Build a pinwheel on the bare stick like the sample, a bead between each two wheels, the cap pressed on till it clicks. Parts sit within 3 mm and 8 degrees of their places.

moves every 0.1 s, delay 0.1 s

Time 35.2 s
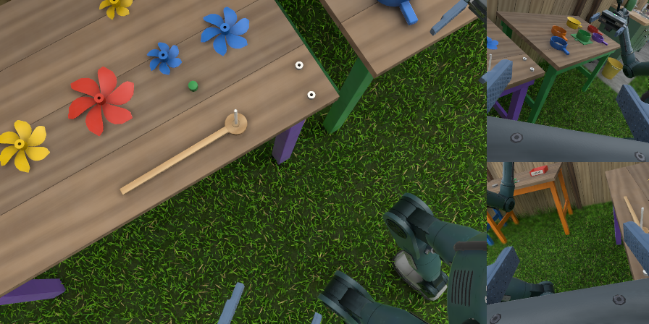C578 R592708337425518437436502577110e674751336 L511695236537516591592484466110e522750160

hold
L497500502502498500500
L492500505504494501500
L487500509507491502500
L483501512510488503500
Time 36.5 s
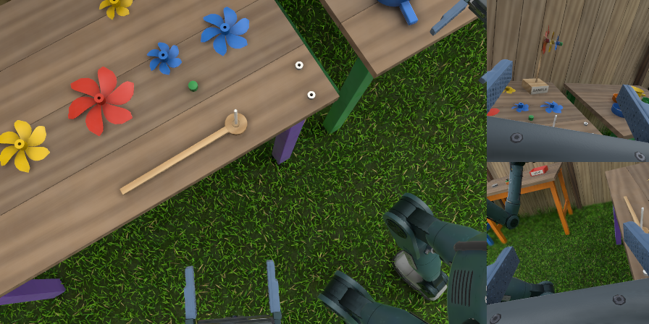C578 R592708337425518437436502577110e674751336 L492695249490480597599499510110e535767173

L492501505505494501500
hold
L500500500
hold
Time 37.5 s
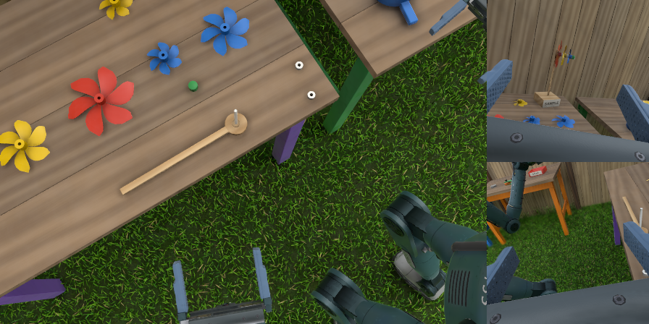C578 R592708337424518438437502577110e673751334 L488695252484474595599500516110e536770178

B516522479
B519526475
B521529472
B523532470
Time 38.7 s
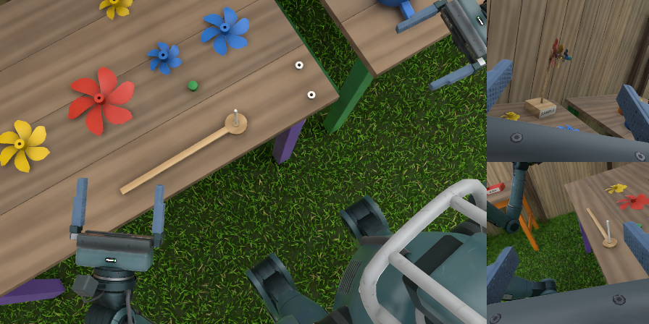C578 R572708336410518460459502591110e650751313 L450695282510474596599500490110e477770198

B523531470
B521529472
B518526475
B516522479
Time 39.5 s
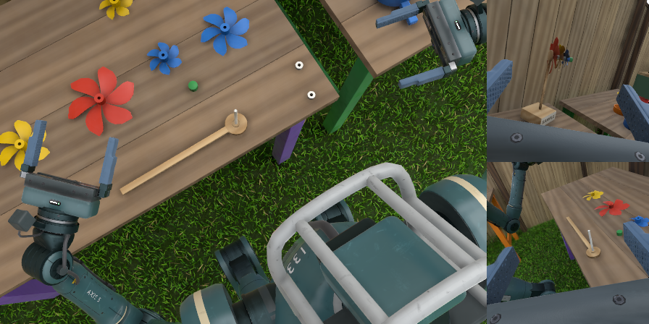C578 R562708338405518473473502596110e635751303 L433695302524474594597500475110e448770215

hold
hold
hold
hold
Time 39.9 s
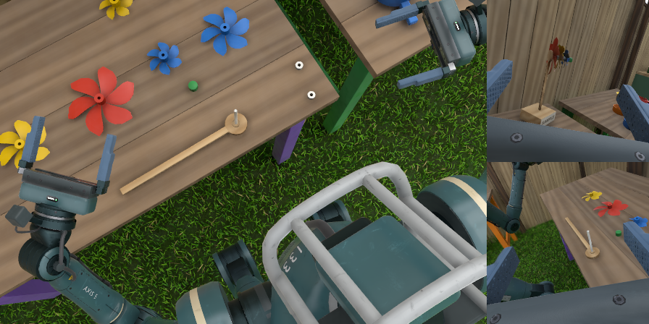C578 R562708338405518474474502596110e635751303 L432695303524474593597500475110e447770215

L498509504496498500460
L496519509491496500460
L494528513487494500460
L492534516484493500460
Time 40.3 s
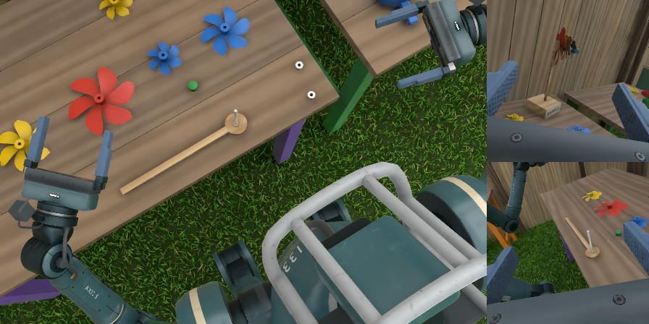C578 R562708338405518474474502596110e635751303 L431700305521482596598498479095e446769214

L491538518482492500460
L490539518482492500460e493495498
L491540517482492500467e494496502
L491538517482492500500e493496505
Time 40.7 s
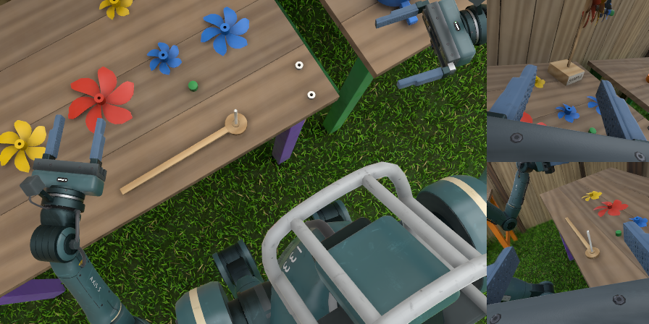C578 R561708338405518474474502596110e635751303 L427716313509507599599494491059e443767210

L490539517482491500500
L490538517482491500500
L491539517482492500500
L491539517482492500500
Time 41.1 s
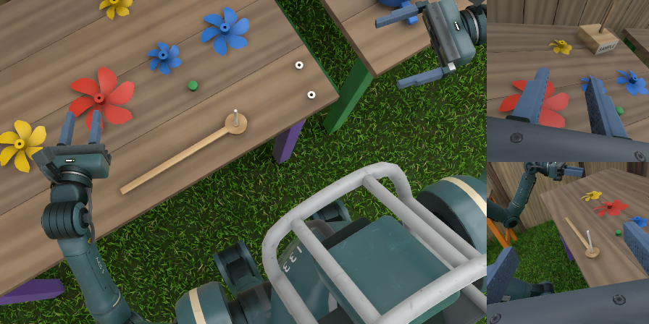C578 R561708338405518474474502596110e635751303 L423733320497533594600494506039e440766213

L491539517482492500500
L491539516482492500500e497497524
L491539516482492500500e500497526
L492537515484492499500
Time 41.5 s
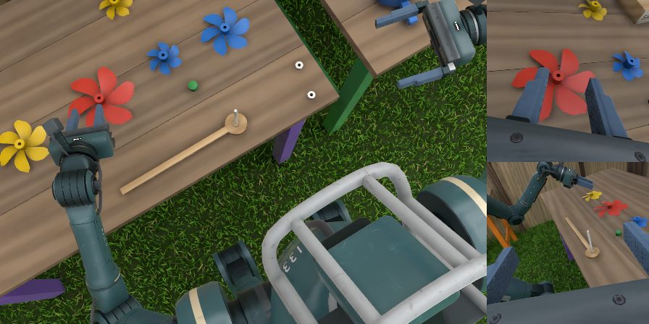C578 R561708338405518474474502596110e635751303 L420750328486557581598497519039e438764221

L494533512488494500500
L496527509493497500500
L498514505
hold
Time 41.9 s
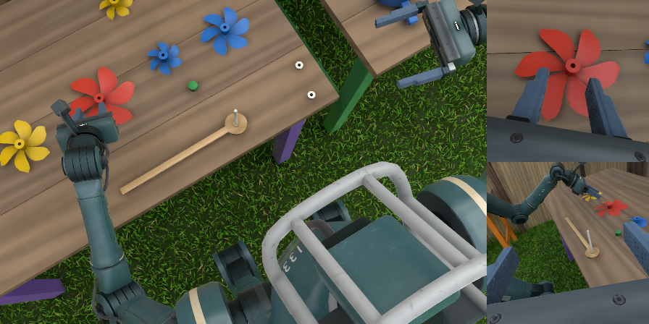C578 R561708338405518474474502596110e635751303 L417762333481568570597500526039e438763229

L500500500
hold
L500502501
L500508508
L499516516
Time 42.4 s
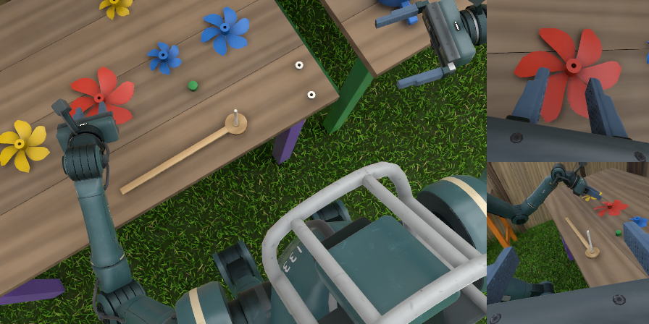C578 R562708338405518474474502596110e635751303 L417763334481568571597500526039e439763229

L498520522
L499523523
L499522520
L498518514500499500500
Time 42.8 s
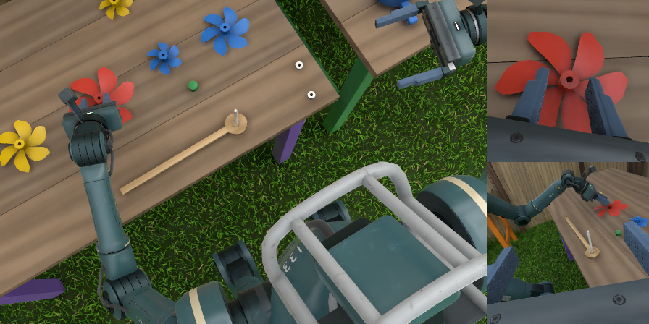C578 R561708338405518474474502596110e635751303 L417771342481568571597500525039e441764234

L499512507
L500507502500500500478
hold
hold
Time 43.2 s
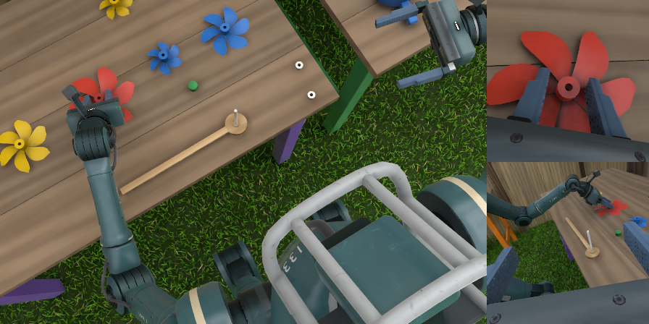C578 R562708338405518474474502596110e635751303 L417777346481568570597500526033e442764236

L500500500
hold
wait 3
R497509501500503497460 L502487500
R494520502500506494460 L503473499500502500500
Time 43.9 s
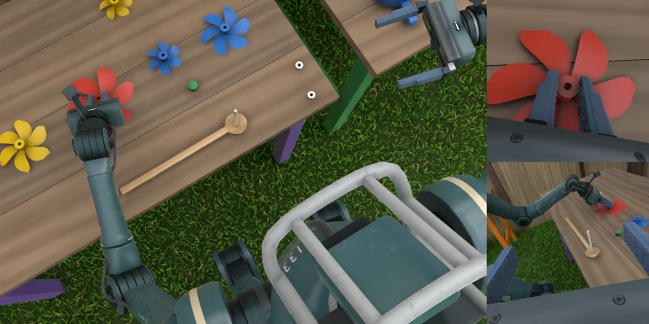C578 R562708338405518474474502596110e635751303 L417777346481568570597500526021e442764236

R491530503500508491460 L505461499501509500500e488490506
R489536504500510488460 L508456498501516499500e484485507
R488540504500512487460 L513454496500519499500e483483507
R488541504500513487460 L520456493500520500500
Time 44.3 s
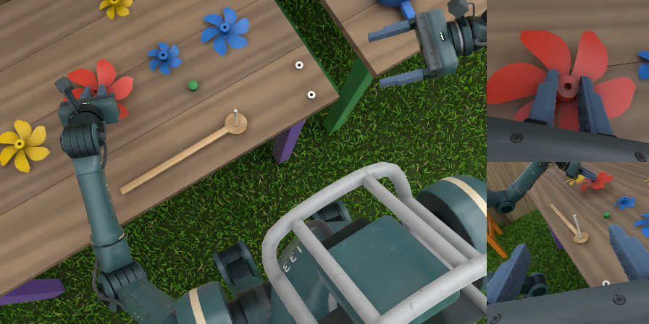C578 R558720339406530484485505599078e637753298 L419762345490568573599500514021e438760238

R487542504500512487467 L531466490500520500500
R488541505500512487500 L538477486500520500500
R488541505500512487500 L543487483500520499500
R488541504500512487500 L545493482500520499500
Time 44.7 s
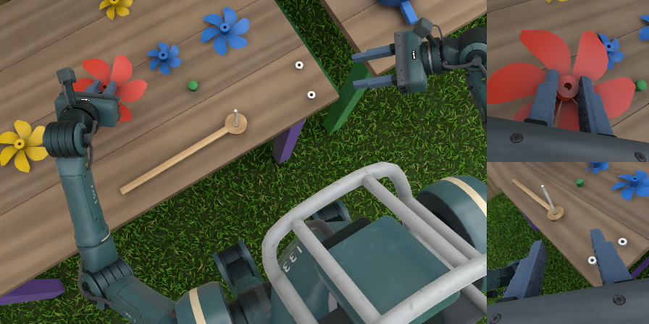C578 R552738341412548501504506600042e640753292 L431747340510568572599501485021e433755239

R488540504500512487500e498503499 L546498482500520499500
R488541504500513487500e493505501 L545501483500519500500
R488540505500512487500e490507503 L536502486500515500500
R489538504500511488500 L526502490500511499500
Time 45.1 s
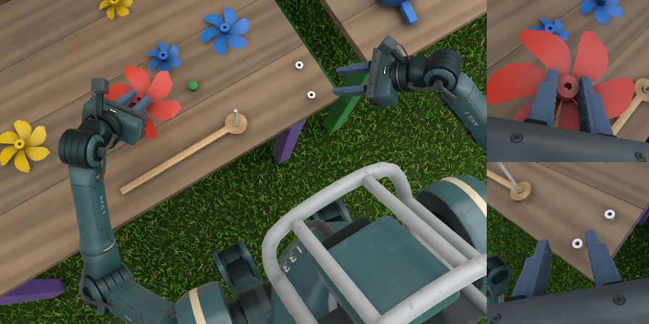C578 R547756343425564516524504597036e640755291 L450746333531568566591501458021e433757237

R490532504500508492500 L514501494500506499500
R493525503500504495500
R496513502 L500500500
R499504501
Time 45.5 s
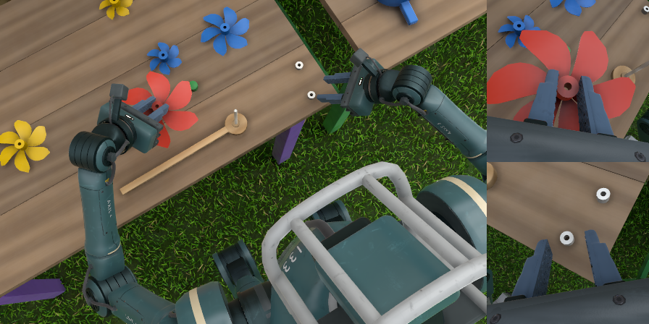C578 R542769345435573524535500594036e635758292 L457746330538568563586500449021e434757236

hold
hold
hold
L511500500e506504504
L522501499
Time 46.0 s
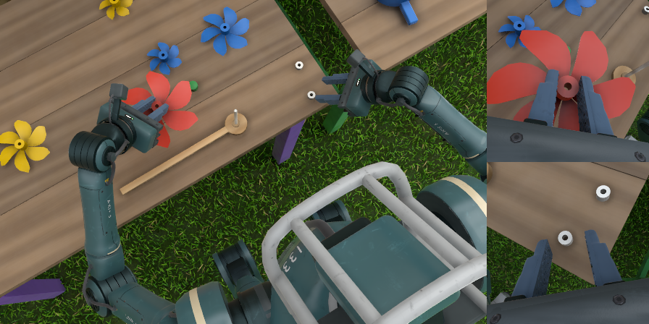C578 R542770345436573524535500594036e635758292 L457746330538568563586500449021e434757236

L532502499
L538501499
L534501499
L525501499500501500500
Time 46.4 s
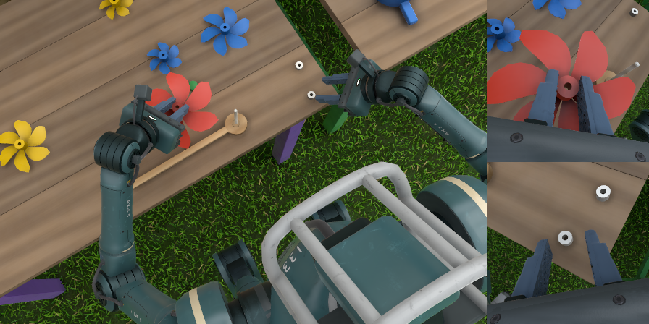C578 R542770345436573524535500594036e635758292 L469747329537568563586500449021e438760239

L513500499
hold
hold
hold
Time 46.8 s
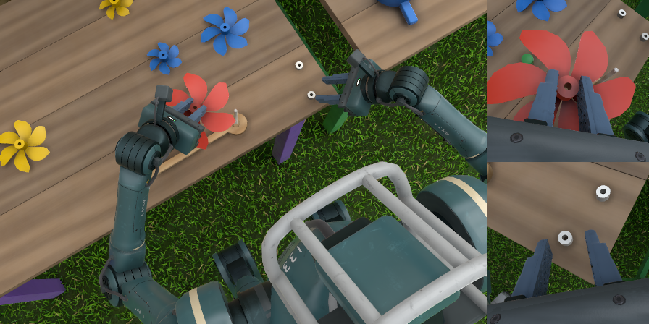C578 R542770345436573524535500594036e635758292 L476747329538568563586500448021e441761240

L512503502e508504505
L525505503499500500500e514507509
L535506503
L537506503
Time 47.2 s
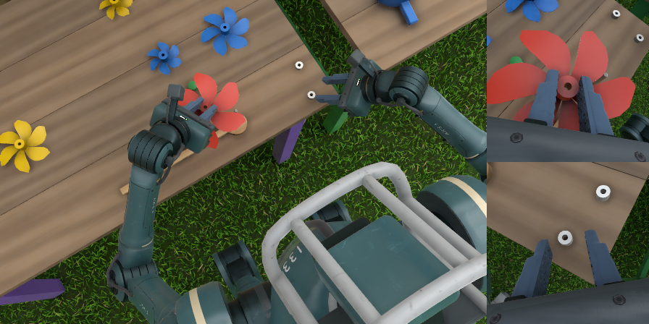C578 R542770345436573524535500594036e635759292 L483748330538568562586500448021e444763242

L533507503
L524507502
L514506501
L506505501
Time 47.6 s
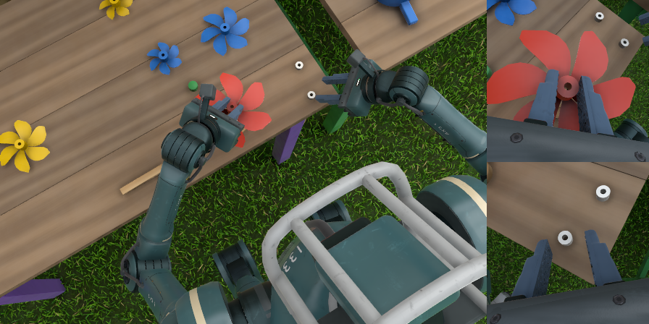C578 R542770345436573524535500594036e635759292 L496751331538568563586500448021e450765246

L503505501
L503507501
L503509501
L503511500
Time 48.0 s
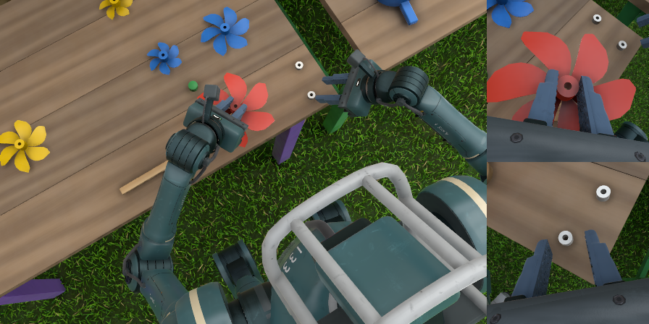C578 R542770345436573524535500594036e635758292 L497751331538567564586501448021e450765246

L503512500
L501508501
L500508500
L500508500
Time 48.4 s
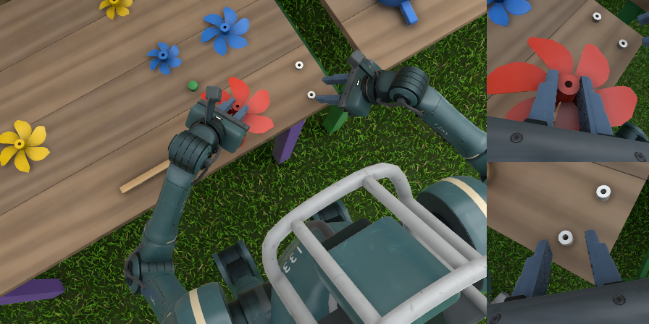C578 R542770345436573524535500594036e635759292 L497753331538567564586501448021e451766245

hold
hold
L498499500
L493491500e499496508
R500500500 L481488499
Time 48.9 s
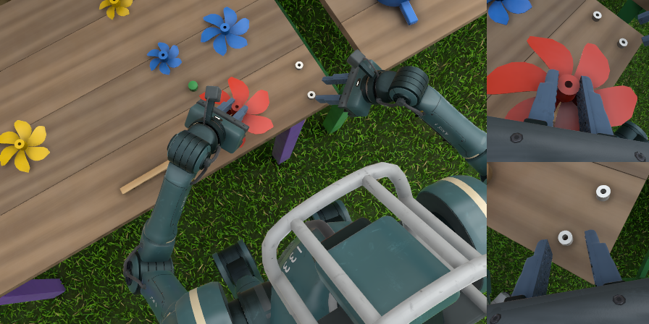C578 R542771345436573524535500594036e635759292 L497752331538568563586500448021e451766245

L471493497
L465497496
L466499496
L470499497
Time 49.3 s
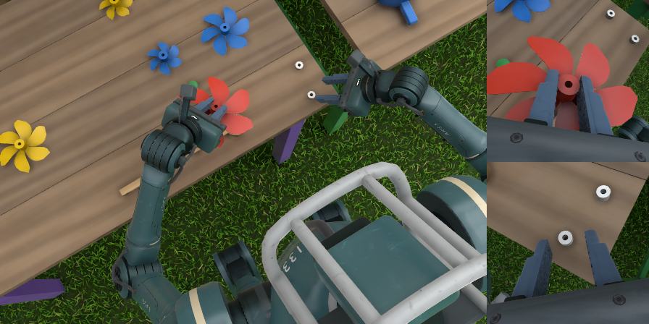C578 R542770345436573524535500594036e635759292 L485749330538568562585500448021e446764243

L476499498
L487499499
L496500499
hold
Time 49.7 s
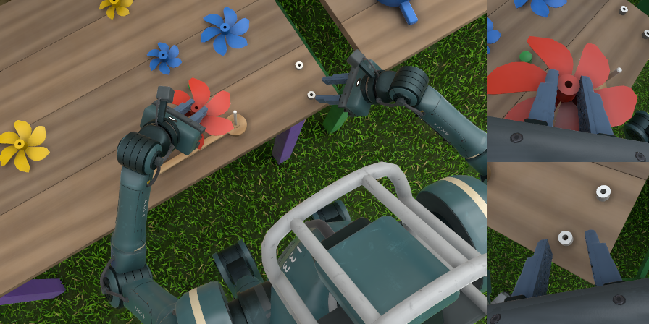C578 R542770345436573524535500594036e635759292 L476749329538568562585500448021e441762239

L500500500
L500500500501500500504
L501500501503500498500
L502499501506500497500
L502498502509500495500
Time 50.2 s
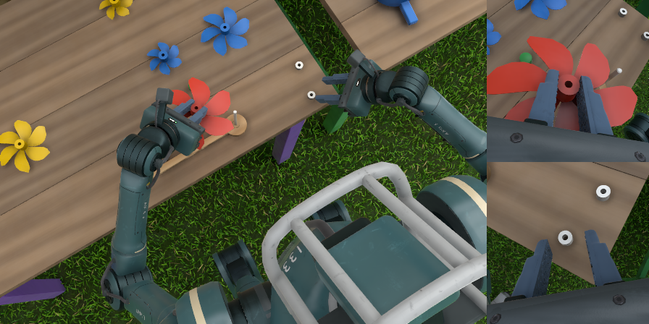C578 R542770345436573524535500594036e635759292 L477749329539566564586500448020e441763238

L502498501511500494500
L502498501510500495500
L502499501507500496500
L502500501504500498500
